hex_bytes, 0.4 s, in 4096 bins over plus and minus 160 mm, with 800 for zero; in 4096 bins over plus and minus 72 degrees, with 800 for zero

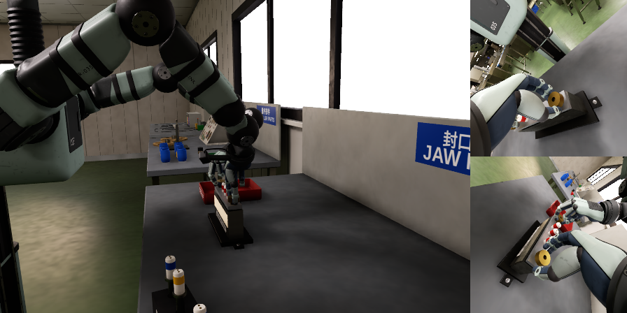R -10 255 834, 1 100 2, -13 -2 99, 39, tips 13 14 104, 20 65 105, 6 65 105, -9 34 55. L -45 257 989, -1 100 0, 86 1 51, 19, tips 11 -23 104, 20 -56 105, 6 -52 105, -8 -36 47. Base. Camera 1231, 0 18 98, 100 3 0

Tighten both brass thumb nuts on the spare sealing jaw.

800800800800800800B287F98718017FF78A8007FF788800800800800800800800800800800F137FD85E8288027C98117FB7CA80D800800800800800800
